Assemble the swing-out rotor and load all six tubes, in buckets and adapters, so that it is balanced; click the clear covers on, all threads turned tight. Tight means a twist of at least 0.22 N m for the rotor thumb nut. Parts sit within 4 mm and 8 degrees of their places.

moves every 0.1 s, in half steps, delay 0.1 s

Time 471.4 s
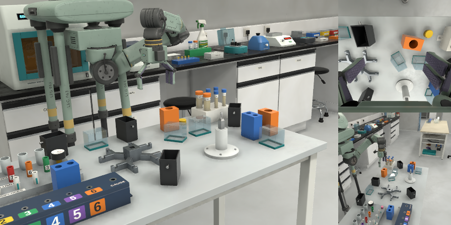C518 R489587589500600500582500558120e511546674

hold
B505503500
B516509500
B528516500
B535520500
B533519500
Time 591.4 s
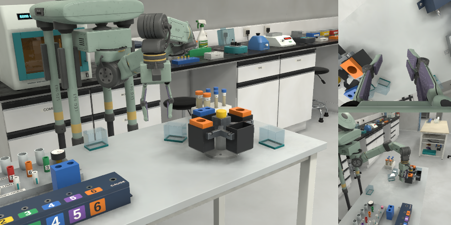C518 R490589509500600500400500497055e514546595

R390524443500550500500
R392524443498550502500
R392524445498548502500
R392524445498548500500
R394522445498550500500
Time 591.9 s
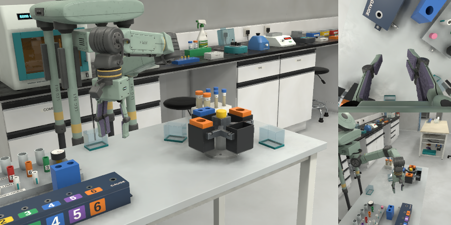C518 R460596493500600501410500544055e499551575

R396520445498548500500
R400520446500546500500
R413520455500540500500
R435516466498530502500
R462508479498518502500
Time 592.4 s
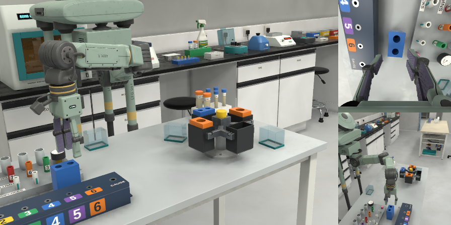C518 R434601479501600501436499577055e476556558

R487502491498506500500
hold
hold
hold
hold
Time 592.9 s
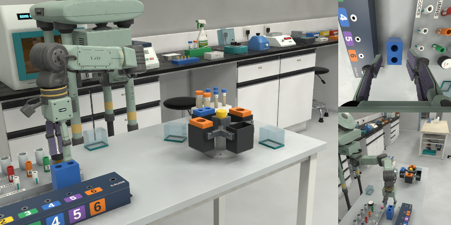C518 R431602477500600500440500580055e471557556

R500516500
R502532500
R502538500
R502532500
R500518500
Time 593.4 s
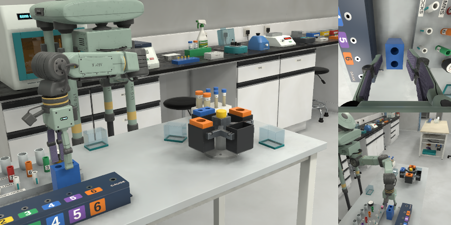C518 R431608477500600500440500580055e473560556

hold
hold
R500500500500502500473
hold
hold
hold
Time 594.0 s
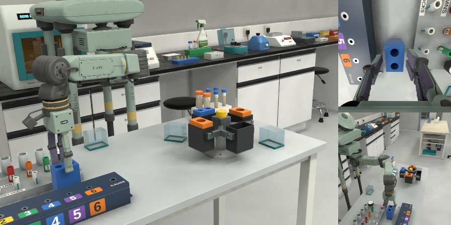C518 R431610477500600500441500580050e473561556

hold
hold
hold
hold
hold
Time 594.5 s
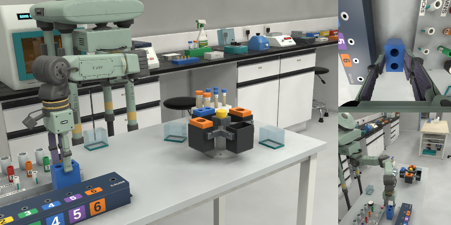C518 R431610477500600500441500580040e473561556

hold
R506476502
R514448505
R539424513
R566416524
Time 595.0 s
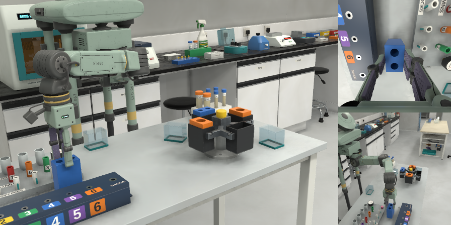C518 R432605477500600500441500580040e473558556

R592428534
R607448539
R613464540
R613472540
R617474540
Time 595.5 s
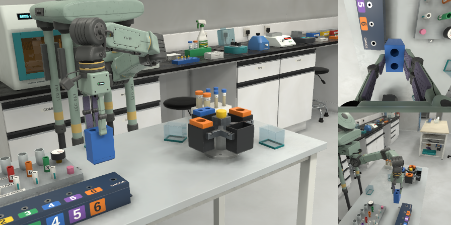C518 R457588486500600499441501581040e489550568

R617474542
R615476542502502500500
R613476540
R613476540
R615474540
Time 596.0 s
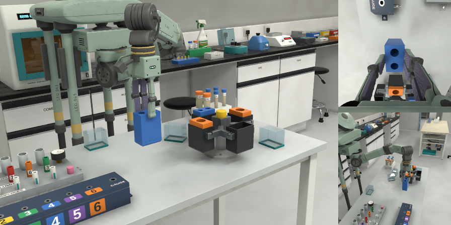C518 R489581498500600500441500581040e505547583

R615472540
R615474540
R617474540
R613476540
R615478542500502498500
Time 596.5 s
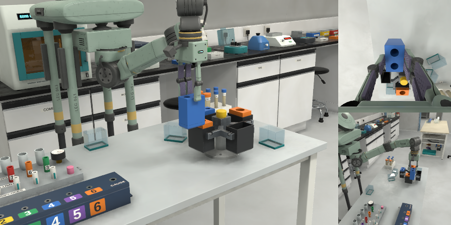C518 R520574510500600500441500581040e512545593

R617484542
R613500540
R597520534
R568538524
R529542508
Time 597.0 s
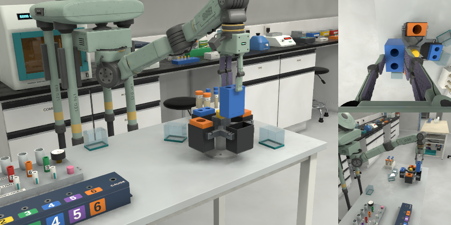C518 R551572521500600500442500582040e514546596

R508526501
R502508500
hold
hold
R498510500
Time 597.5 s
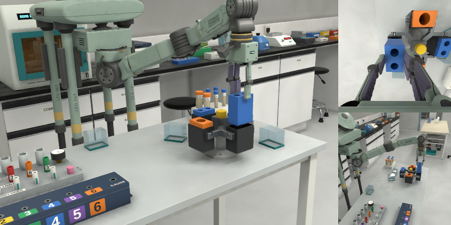C518 R555578523500600500442500582040e517549598

R498520500
R500524500
R500530500
R500546500
R500560500
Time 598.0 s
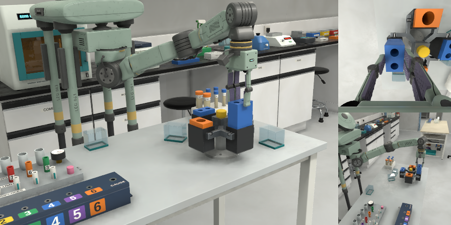C518 R555585523501600500442500582040e519551601

R500564500
R500556500
R500538500
R500520500
R500508500
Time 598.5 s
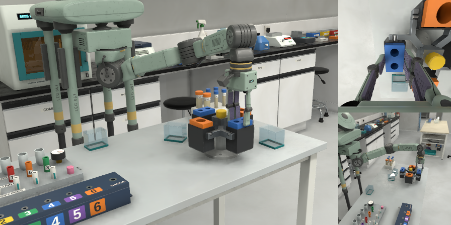C518 R555599523500600500442500582040e524559605

hold
hold
R500504500500500500512
hold
hold
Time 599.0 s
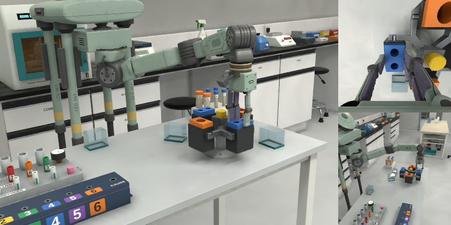C518 R555600523500600500442500582042e524559605

hold
hold
hold
R500488500
R500468500
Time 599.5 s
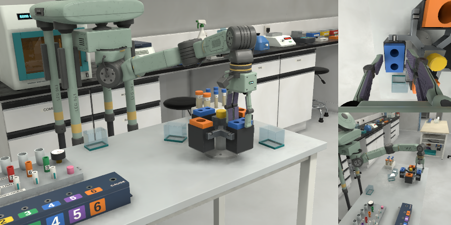C518 R555600523500600500442500582052e524559605

R498454500
R498452500
R500466500
R500484500
hold
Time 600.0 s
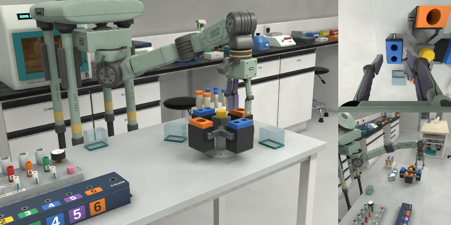C518 R554590523500600500442500582052e521554603

hold
hold
hold
hold
R502502500
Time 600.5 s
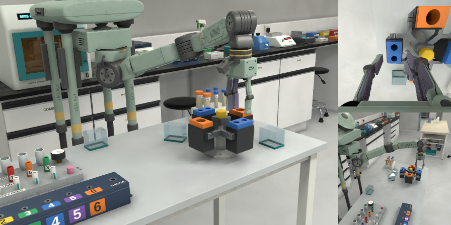C518 R554589523500600500442500582052e521554603

hold
hold
hold
B500502500
B500507500
B500515500
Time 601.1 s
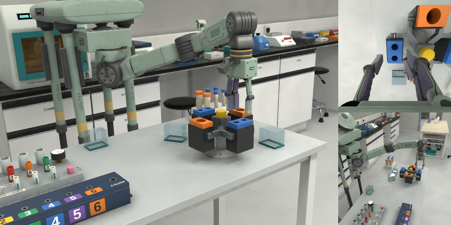C518 R555590523501600500442500582052e521554603

B500523500
B500529500
B500534500
B500537500
B500538500
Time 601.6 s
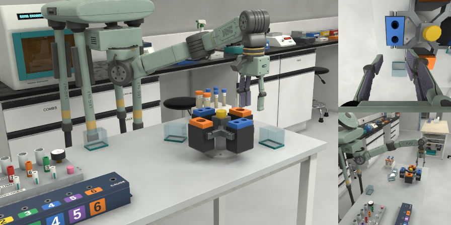C518 R567590531501600500442500582052e532554610

B500537499
B500533499
B500530500
B500525500
B500518500
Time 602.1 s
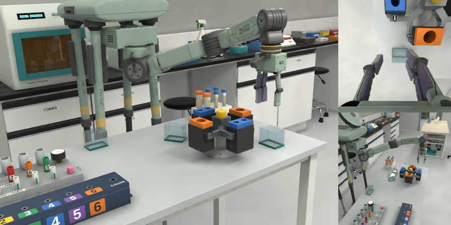C518 R582590542500600500442500582052e548554621

B500509500
hold
hold
hold
hold
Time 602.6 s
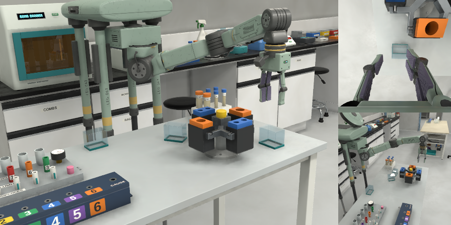C518 R585590544500600500442500582052e552554624

hold
R490502525500500500480
R480502552
R471502584
R459504603
R456506615
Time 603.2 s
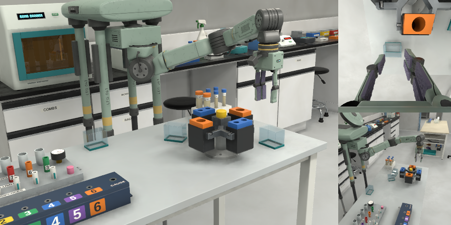C518 R581590554501600500442501582038e557554638

R454504621
R454504619
R454504619
R454504621e478488623
R454506619e464480621
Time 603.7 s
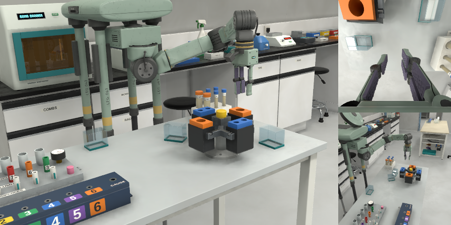C518 R568592586502600499442502582032e558555673

R452506618e460494617
R454506621502500504500
R456504617
R459504607502500502500e433494603
R467504586e433482583
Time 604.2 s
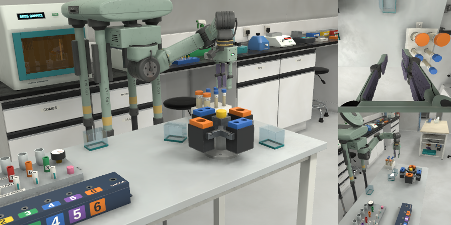C518 R555593617501600499442501582032e547555705

R475502560e453494554
R488500529
R497500510
hold
hold
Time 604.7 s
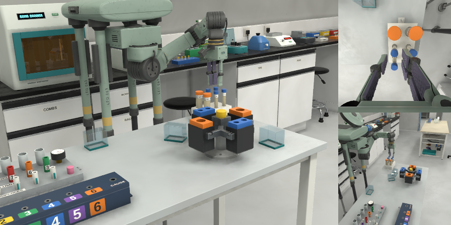C518 R549594631501600500442501582032e536554718

R500518498
R500536498
R500542498
R500536500
R500522500
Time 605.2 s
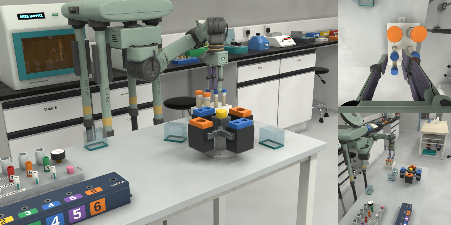C518 R549600630500600500442500582032e537557718

hold
hold
R500500500500500500476
hold
hold
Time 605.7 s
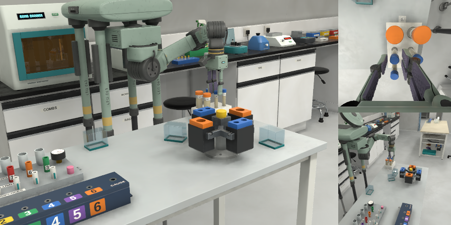C518 R549603630500600500442500582031e537558718

hold
hold
hold
hold
hold
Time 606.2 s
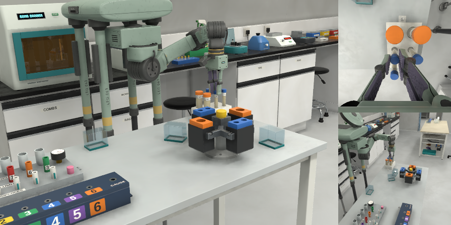C518 R549603630500600500442500582018e537558718

hold
hold
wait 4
R498472500
R498440498
R500406498
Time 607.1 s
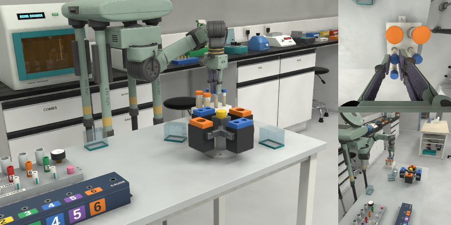C518 R549601630500600500442500582018e537557718

R501388492e494442475
R501388464e514442447
R500404432e545464413
R500438400e566486385
R502470380e559486374
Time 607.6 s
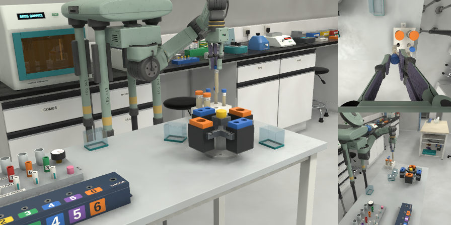C518 R549573623500600500442500582018e541545707

R501488372
R499492369
R501494370
R501494370
R501492372
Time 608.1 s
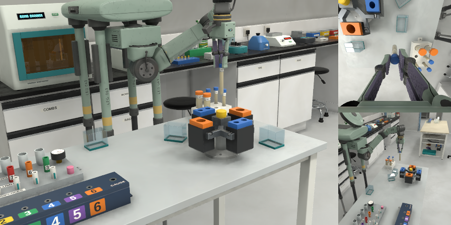C518 R550568589499600501443499582018e551539673

R501492372
R501494368
R503494368
R503494370
R501494370
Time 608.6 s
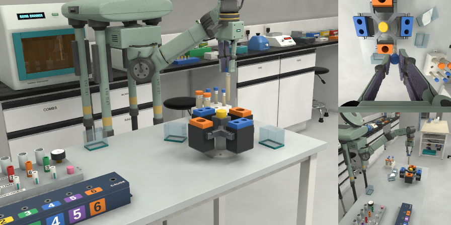C518 R551565554499600501442499582018e548536638

R500498382
R501504390
R501516416
R501532442
R504528470
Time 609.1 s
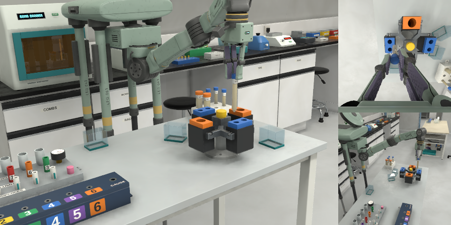C518 R551565524499600501443499582018e531540604

R503514488
hold
hold
R502502500
R502510500
